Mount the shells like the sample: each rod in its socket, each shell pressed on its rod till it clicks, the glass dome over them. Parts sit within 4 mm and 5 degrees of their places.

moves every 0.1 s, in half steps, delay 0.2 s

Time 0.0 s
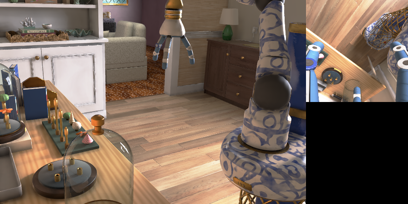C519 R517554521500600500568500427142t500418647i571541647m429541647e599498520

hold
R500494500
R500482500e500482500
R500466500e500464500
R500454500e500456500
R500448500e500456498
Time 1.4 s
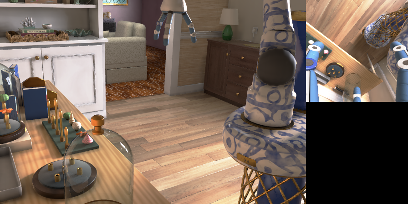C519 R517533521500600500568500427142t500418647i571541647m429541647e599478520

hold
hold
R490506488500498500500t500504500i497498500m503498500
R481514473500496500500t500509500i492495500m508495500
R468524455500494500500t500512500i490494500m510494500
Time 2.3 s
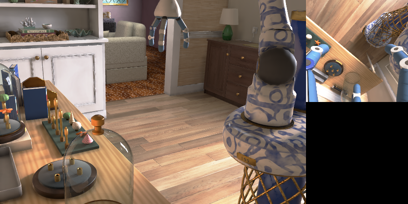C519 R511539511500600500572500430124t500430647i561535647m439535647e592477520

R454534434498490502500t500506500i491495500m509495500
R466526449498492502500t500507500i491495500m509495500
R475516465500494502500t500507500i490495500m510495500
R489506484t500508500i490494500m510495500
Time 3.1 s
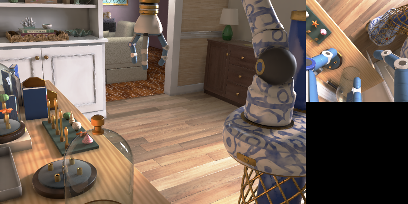C519 R496549491500600500579500439080t500447647i539523647m461523647e573477517

Rt500512499i489493499m511493499
Rt500512499i489494499m511493499 B501496498
Rt500513500i495497500m505497500 B503488495
Rt500512500i496498500m504498500 B505478491
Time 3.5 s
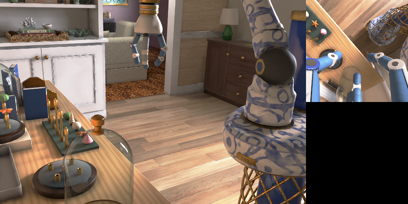C519 R496549491500600500579500439053t500458647i527516647m473516647e573477517

Rt500511500i498498500m503499500 B507469487
Rt500506498i490494496m510494496 B508461483
Rt500501500i499499500m501499500 B510455481
Rt500502499i498499499m502499499 B511450479
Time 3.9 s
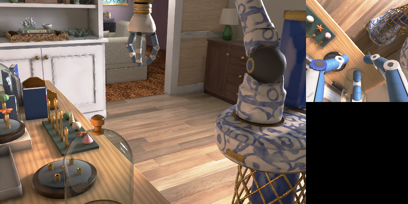C519 R489549499499600500578501437033t500474647i521512647m479512647e567477523

Rt500513495i487493493m513492493 B511446477
Rt500500501i502501501m498501501 B511444476
Rt500500501i499499500m501499500 B512444476
Rt500495503i509505504m491505504 B512446477
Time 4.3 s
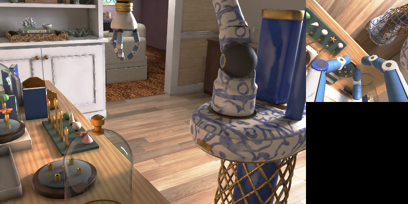C519 R473549519500600500573501432021t500479645i515508644m485508644e552477538

Ri505503502 B511449478
Rm496503502 B510453480
B509459483
B507467486
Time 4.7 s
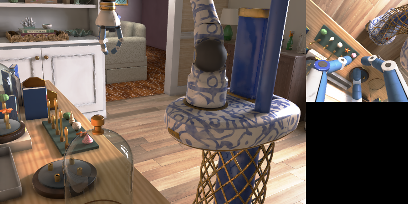C519 R456549543500600500568500427025t500478646i517510646m483509646e536477556

B505476490
B503485494
B502493497
hold
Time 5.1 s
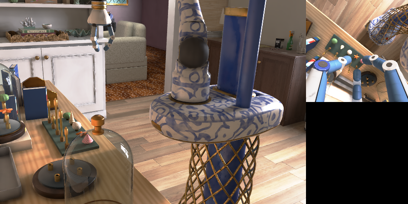C519 R447549558500600500565500424027t500478646i519511646m481511647e527478568

hold
hold
hold
R489514496500504500500
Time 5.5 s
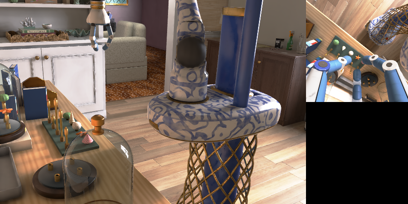C519 R446549560500600500565500424027t500478646i519511646m481511647e526477569

R476530488500508500500
R458548481500512500500
R445562477500516500500
R439574474500518500500
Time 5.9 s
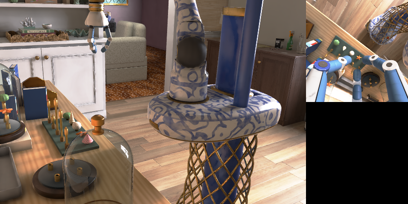C519 R443553559500600500562500422027t500478646i519511646m481511647e523478569

R436578471500520502500
R434580471500522502500
R436580471500520502500
R434580471500520502500
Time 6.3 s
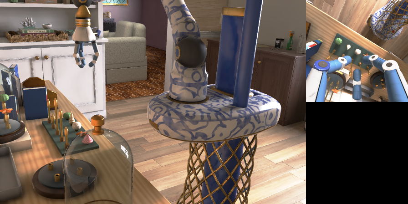C519 R430568553501600500551500414027t500478646i519511646m481511647e507485571

R434580471500520502500
R434580473500520502500
R436580473500522502500
R439578474500520502500
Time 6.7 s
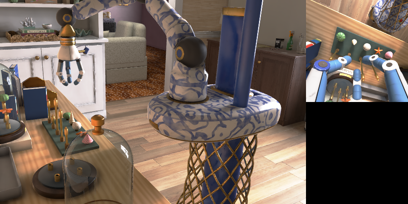C519 R416586547501600500538499407027t500478646i519511646m481511647e489496570

R445574475501518504500
R460560483501514504500e460540479
R476542490500508502500e473526483
R487520494500504502500
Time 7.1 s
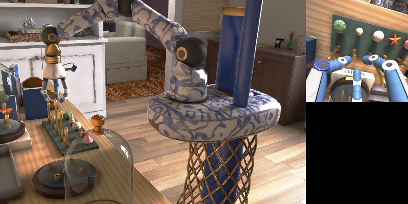C519 R403603541501600500523500403027t500478646i519511646m481511647e474509565

R496506499
hold
hold
R500512500
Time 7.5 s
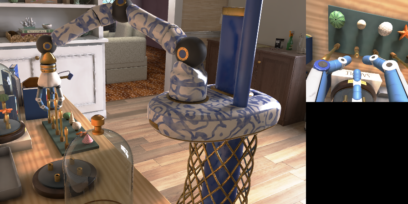C519 R399609540500600500520500402027t500478646i519511646m481511647e470513563

R500528502
R500540502
R502544502
R500538500
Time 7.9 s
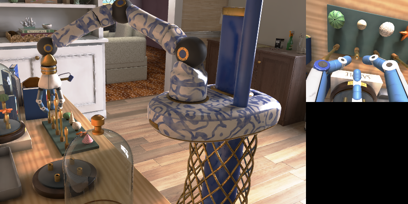C519 R399612540500600500520500402027t500478646i519511646m481511647e470515563

R500528500
R500514500
hold
hold
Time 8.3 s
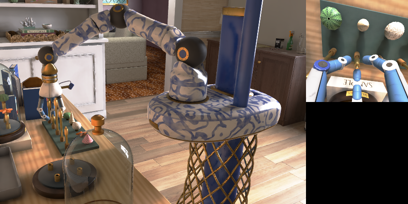C519 R399620540500600500520500402027t500478646i519511646m481511647e468519563

R500500500t500502500i498499500m503498500
Rt500504500i496498500m505497500
Rt500504500
Rt500504500i496498500m505497500
Rt500504500i496498500m505497500
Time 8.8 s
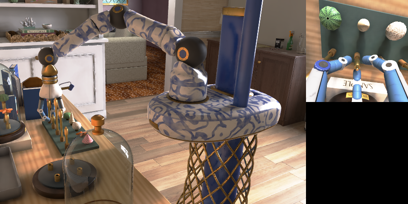C519 R399621540500600500520500402024t500480646i517510646m483510647e468520563

Rt500504500i496498500m505497499
Rt500504500i496498500m505497499
Rt500504500i496498500m505497500
Rt500501500i499499500m501499500
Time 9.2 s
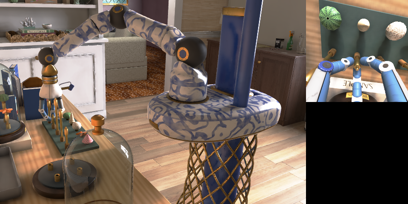C519 R399621540500600500520500402013t500485646i513508646m489507647e468520563

Rt500504498i493496496m507496496
Rt500509495i487492492m513493491
Rt500513493i484491489m516491489
R500496500i485491490
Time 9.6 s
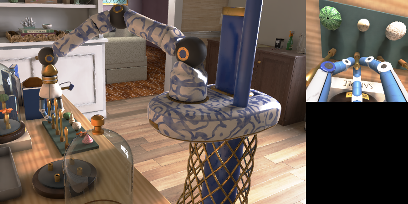C519 R399621540500600500520500402010t500486647i512507647m490506647e468520563

R500482500
R502466500t500511494
R506448501
R514434501
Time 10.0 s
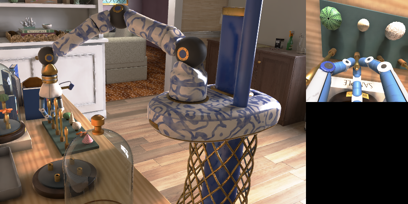C519 R399619540500600500520500402007t500487646i511506646m492505646e468519563

R532424498
R551420491
R563424477500498498500e551426499
R566436462e549430489
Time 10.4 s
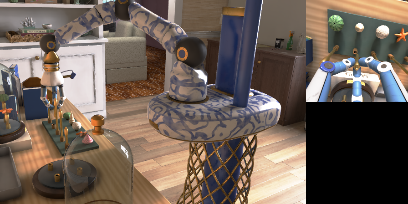C519 R403606540499600500520500402007t500487646i511506646m492505646e474509565

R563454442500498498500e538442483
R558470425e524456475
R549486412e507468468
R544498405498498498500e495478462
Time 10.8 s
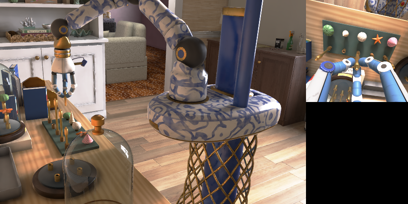C519 R417592532499600500521501402007t500487646i511506646m492505646e484494563

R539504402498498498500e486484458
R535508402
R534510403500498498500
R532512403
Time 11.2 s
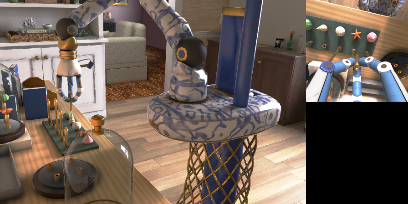C519 R427591512499600500522500402007t500487646i511506646m492505646e484488555

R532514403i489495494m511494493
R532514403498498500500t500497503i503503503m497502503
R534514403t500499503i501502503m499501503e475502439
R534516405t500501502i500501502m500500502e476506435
